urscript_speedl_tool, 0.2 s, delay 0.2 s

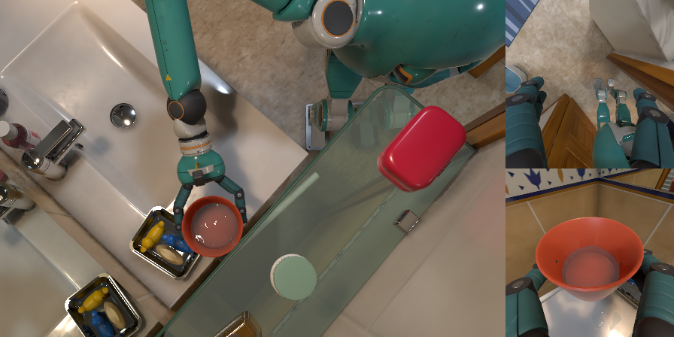R -75 940 58, 18 45 -87, -98 -1 -21, 98, tips 0 -58 146, 12 60 147, -12 55 147. L 639 862 69, 0 100 0, -100 0 -5, 126, tips 0 75 145, 12 -74 147, -12 -74 147. Camera 1935, 0 98 17, 100 0 0

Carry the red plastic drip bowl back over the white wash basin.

speedl(in_tool([-0.006, -0.086, -0.011, 0.72, 0.15, -0.33]), a=5) # right
rq_move(86) # right
set_thumb([0.000, 0.000, 0.000]) # right
set_index([0.000, 0.000, 0.000]) # right
set_middle([0.000, 0.000, 0.000]) # right
speedl(in_tool([0.000, 0.000, 0.000, 0.00, 0.00, 0.00]), a=5) # left
rq_move(0) # left
set_thumb([0.000, 0.000, 0.000]) # left
set_index([0.000, 0.000, 0.000]) # left
set_middle([0.000, 0.000, 0.000]) # left
